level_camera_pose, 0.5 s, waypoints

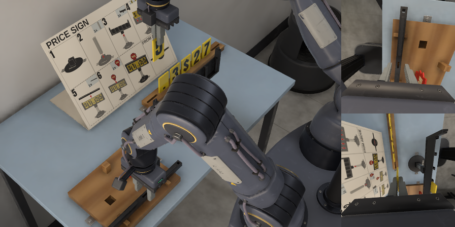R -32 819 998, 0 100 0, 76 0 -65, 4. L -64 1020 626, 0 100 0, -76 0 65, 34. Base. Camera 1086, 0 75 66, 100 0 0
R492705499500600500576500435004 L484755407500600500424500565034 B500500500

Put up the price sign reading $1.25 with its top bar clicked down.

R518695496500600500576500435000
